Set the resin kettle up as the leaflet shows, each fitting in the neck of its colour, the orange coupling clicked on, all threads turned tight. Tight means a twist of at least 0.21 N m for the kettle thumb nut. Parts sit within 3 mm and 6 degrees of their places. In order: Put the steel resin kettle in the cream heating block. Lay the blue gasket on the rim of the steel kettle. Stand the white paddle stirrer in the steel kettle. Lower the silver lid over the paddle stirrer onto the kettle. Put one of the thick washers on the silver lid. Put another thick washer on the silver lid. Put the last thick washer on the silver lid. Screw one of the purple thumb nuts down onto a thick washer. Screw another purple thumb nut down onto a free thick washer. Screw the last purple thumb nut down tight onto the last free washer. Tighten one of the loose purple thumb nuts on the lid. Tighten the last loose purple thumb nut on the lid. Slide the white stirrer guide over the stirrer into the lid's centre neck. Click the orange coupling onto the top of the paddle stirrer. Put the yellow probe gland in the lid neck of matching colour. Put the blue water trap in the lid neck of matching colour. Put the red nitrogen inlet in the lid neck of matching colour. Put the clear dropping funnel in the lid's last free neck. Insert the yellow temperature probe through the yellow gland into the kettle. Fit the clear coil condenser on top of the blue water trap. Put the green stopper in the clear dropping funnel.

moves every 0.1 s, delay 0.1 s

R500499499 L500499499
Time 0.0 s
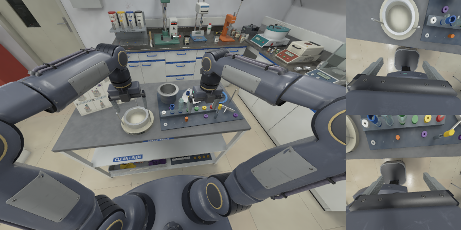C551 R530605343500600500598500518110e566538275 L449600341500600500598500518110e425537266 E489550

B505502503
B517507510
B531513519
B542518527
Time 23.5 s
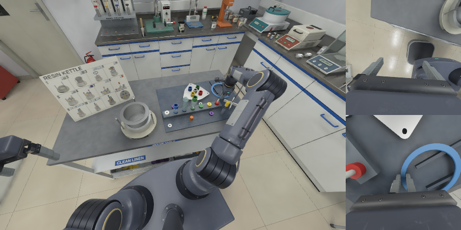C555 R588664404499600508520492598013e577572329 L388598271500600500593500537110e414544197 E478555

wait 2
R500487499
R500475499
R500468499
R499466499
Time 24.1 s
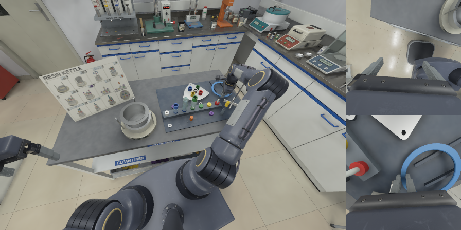C555 R588658404499600508520492598013e576569327 L388598271500600500593500537110e414544197 E478555

R498466499
R496466497
R487472492500501500500
R475476487500502500500
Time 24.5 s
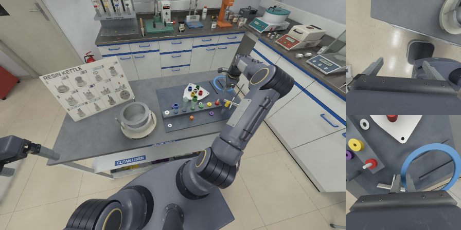C555 R587644403499600508520492598013e573562323 L388598271500600500593500537110e414544197 E478555

R463480482500502500500
R456482478499502500500
R454484477499503500500
R453484477499503500500
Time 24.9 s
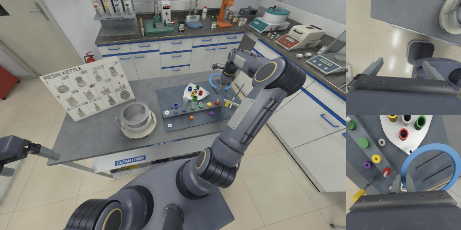C555 R570636396499600507524493597013e567552316 L388598271500600500593500537110e414544197 E478555

R454485477499502500500
R453485477499502500500
R453484477499503500500
R453484477499504500500
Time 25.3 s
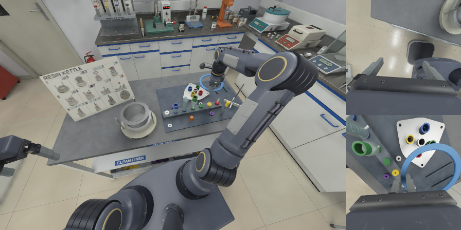C555 R550630386500600506527494596013e562545309 L388598271500600500593500537110e414544197 E478555

R453485477
R453487477499502501500
R455489478499502501500
R456490478499502500500
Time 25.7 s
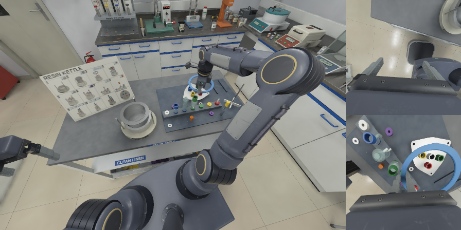C555 R530624377500600505532495595013e558542305 L388598271500600500593500537110e414544197 E478555

R457493479500502500500e495498500
R460497480500503500500e495500503
R458499479499503501500
R453499477499502501500
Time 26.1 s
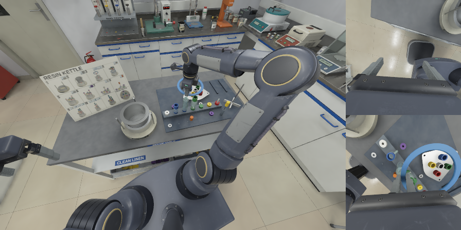C555 R511622368501600505535496593013e555541306 L388598271500600500593500537110e414544197 E478555

R451500476499502500500
R451501476499503500500
R453500477500503501500
R453499477500502501500
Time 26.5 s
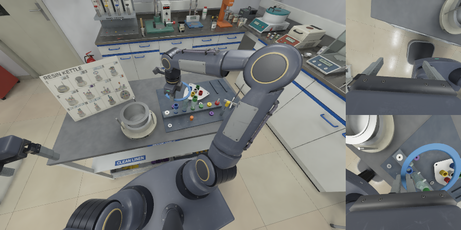C555 R490622359501600503539497592013e548542311 L388598271500600500593500537110e414544197 E478555

R452500476499503500500
R452500476499503500500
R451500476499503501500
R452500476
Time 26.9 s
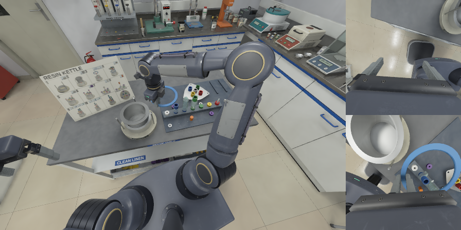C555 R469622349501600502543498590013e535544316 L388598271500600500593500537110e414544197 E478555

R454500477500502500500
R452500476500503500500
R451500476499504501500e462511507
R455500478499503501500
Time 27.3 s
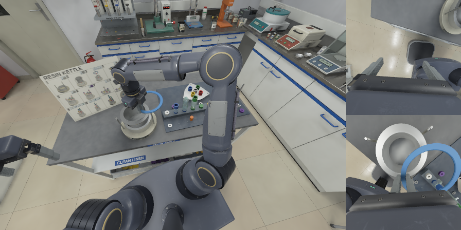C555 R448623339501600501547499588013e519547320 L388598271500600500593500537110e414544197 E478555

R463501481500502501500
R472502485
R485501492
hold
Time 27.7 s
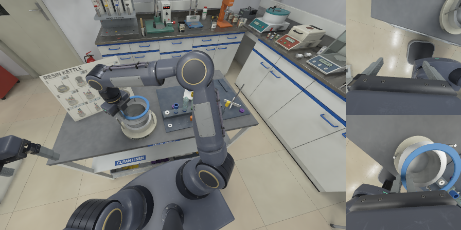C555 R432624332500600500549500587013e508550320 L388598271500600500593500537110e415544197 E478555

hold
hold
R501499499
hold
hold
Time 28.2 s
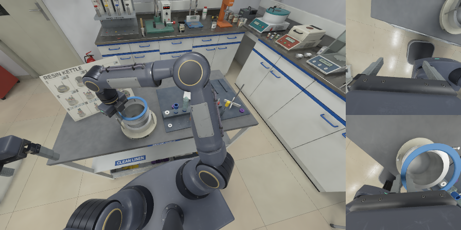C555 R432624332500600500549500587013e508550320 L388598271500600500593500537110e414544197 E478555

R503499500
hold
hold
R501499499
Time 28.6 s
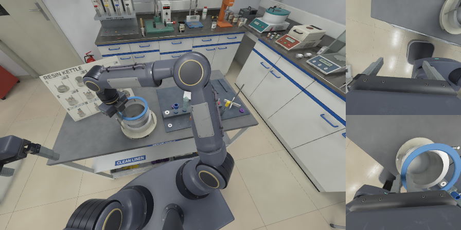C555 R432624332500600500549500587013e508550320 L388598271500600500593500537110e414544197 E478555

hold
R501506499
R501517500
R502522500
R502519500499500500500
